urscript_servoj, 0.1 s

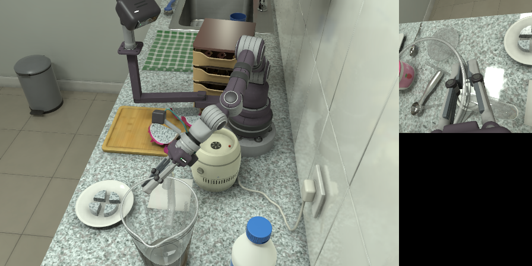R joints 11 39 -3 79 32 15 -144, 383 -217 207, 46 -65 -60, -88 -42 -22, 7. Camera 843 -68 773, -74 -8 -67, -10 99 0
servoj([0.1985, 0.6863, -0.0468, 1.3740, 0.5550, 0.2669, -2.5193])
rq_move(235)

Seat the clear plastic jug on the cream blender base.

servoj([0.2012, 0.6593, -0.0485, 1.3634, 0.5497, 0.2921, -2.5284])
rq_move(254)
